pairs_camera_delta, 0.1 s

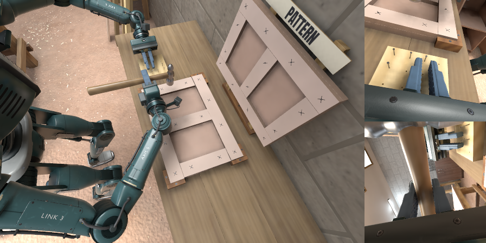R -138 -169 647, -35 -85 39, -4 43 90, 23. L -143 -250 784, 28 96 6, -94 28 -19, 13. Base. Camera 646, 5 -43 -90

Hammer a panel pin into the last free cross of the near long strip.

R: position x=+0 y=+0 z=-1 rotation rx=+0.1 ry=+0.4 rz=-0.2 grip=-23 | L: position x=+4 y=+13 z=-2 rotation rx=-0.4 ry=+0.4 rz=-0.2 | base forward=+0 left=+0 turn_left=+0.0
